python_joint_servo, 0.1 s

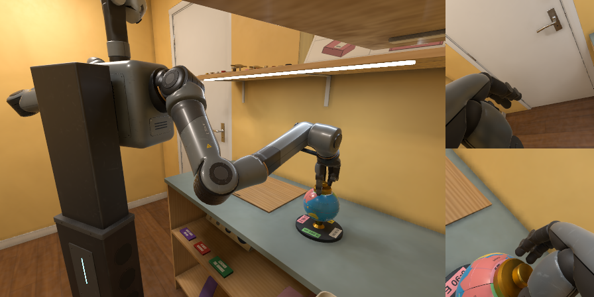R joints -31 31 43 115 54 -71 -13, 306 -613 169, 0 0 -100, 97 -23 0, 73, tips 17 2 124, 28 91 125, 6 92 124, -13 40 67. L joints -30 75 55 131 84 -83 23, 416 444 437, 0 -1 -100, -100 -1 0, 96, tips 17 13 122, 29 -106 123, 6 -107 125, -18 -107 121. Torso joints 779. Base. Camera -484 -598 495, 88 41 -25, 42 -91 -1
right.servo_j([-0.533, 0.546, 0.746, 2.008, 0.944, -1.231, -0.235])
right.gripper.move(0.073)
right.move_thumb(0.017, 0.002, 0.124)
right.move_index(0.028, 0.091, 0.125)
right.move_middle(0.006, 0.092, 0.124)
right.move_ring(-0.013, 0.040, 0.067)
left.servo_j([-0.523, 1.302, 0.957, 2.291, 1.468, -1.443, 0.399])
left.gripper.move(0.096)
left.move_thumb(0.017, 0.013, 0.122)
left.move_index(0.029, -0.106, 0.123)
left.move_middle(0.006, -0.107, 0.125)
left.move_ring(-0.018, -0.107, 0.121)
torso.move(0.779)
base.move(0.000, 0.000, 0.000)

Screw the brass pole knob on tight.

right.servo_j([-0.533, 0.546, 0.747, 2.009, 0.944, -1.232, -0.234])
right.gripper.move(0.070)
right.move_thumb(0.017, 0.005, 0.124)
right.move_index(0.028, 0.089, 0.125)
right.move_middle(0.006, 0.089, 0.124)
right.move_ring(-0.013, 0.040, 0.066)
left.servo_j([-0.524, 1.301, 0.958, 2.291, 1.468, -1.443, 0.398])
